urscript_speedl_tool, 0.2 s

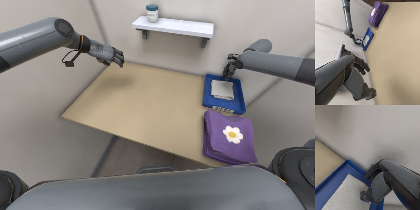R 434 447 534, -4 99 -12, 29 13 95, 40, tips 17 19 123, 26 75 124, 6 75 125, -15 75 121. L -225 332 496, 6 85 53, -100 3 6, 52, tips 17 -12 124, 27 -81 124, 6 -81 124, -16 -81 121. Base. Head -4 55. Camera 538, 0 82 58, 100 0 0

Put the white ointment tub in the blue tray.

speedl(in_tool([-0.003, -0.003, -0.003, 0.00, 0.00, 0.00]), a=5) # right
rq_move(148) # right
set_thumb([0.000, 0.000, 0.000]) # right
set_index([0.000, 0.000, 0.000]) # right
set_middle([0.000, 0.000, 0.000]) # right
set_ring([0.000, 0.000, 0.000]) # right
speedl(in_tool([0.000, 0.000, 0.000, 0.00, 0.00, 0.00]), a=5) # left
rq_move(115) # left
set_thumb([0.000, 0.000, 0.000]) # left
set_index([0.000, 0.000, 0.000]) # left
set_middle([0.000, 0.000, 0.000]) # left
set_ring([0.000, 0.000, 0.000]) # left
set_base([0.000, 0.000, 0.00])
set_head([0.00, 0.00])
